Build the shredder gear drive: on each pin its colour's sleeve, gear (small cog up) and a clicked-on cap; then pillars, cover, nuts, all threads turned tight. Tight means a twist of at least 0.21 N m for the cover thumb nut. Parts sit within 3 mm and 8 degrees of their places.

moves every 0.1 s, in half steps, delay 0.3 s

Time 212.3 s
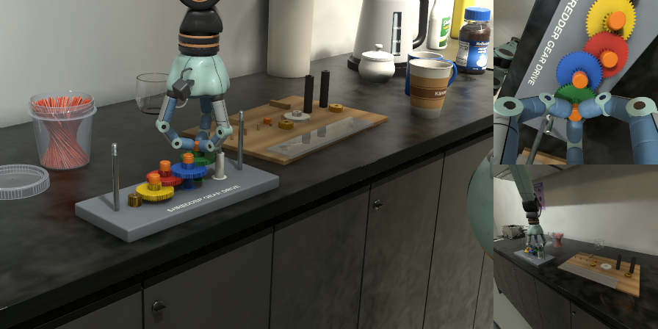C521 R484599523500600500425500566010t500487631i511506632m488506631e545473524

Rt500493500i507504500m495504500
Rt500495501i505503501m497503501
Rt500498501
Ri501501500
hold
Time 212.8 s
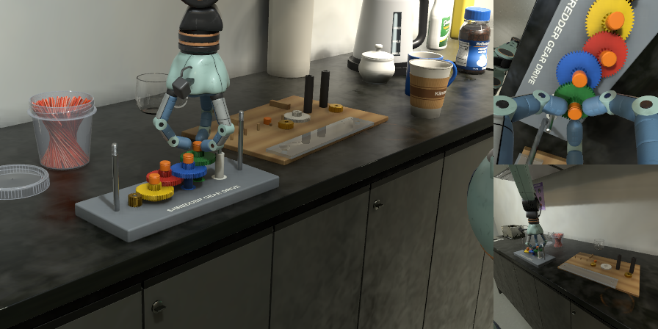C521 R484599523500600500425500566023t500480632i516509632m483509632e545473524

R500498500
R500488500
R501474503
R504458508500498500500
R510448516500494500500
R521450540500488500500
R531460567501482498500
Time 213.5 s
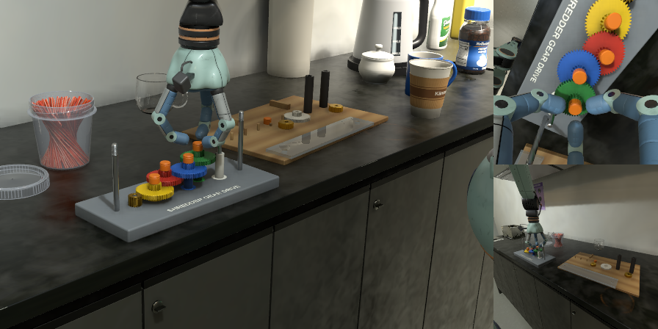C521 R484596523500600500425500566026t500479633i518510632m482510633e547471524

R538476584501476498500
R544490594500470500500
R547502595500468500500
R546508594503466499500
R544514592503464499500
